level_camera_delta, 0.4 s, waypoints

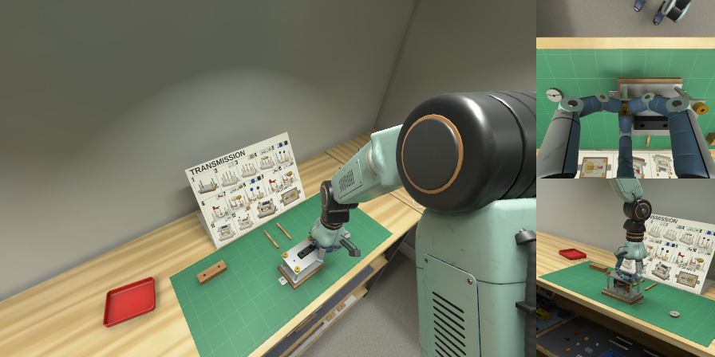R 169 639 385, 0 100 0, -100 0 -9, 11, tips 0 -14 132, 11 6 132, -12 7 132. Base. Camera 724, 0 66 75, 100 0 0

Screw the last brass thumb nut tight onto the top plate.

R500502500500500500507t500497500i503502500m497502500 B500500500
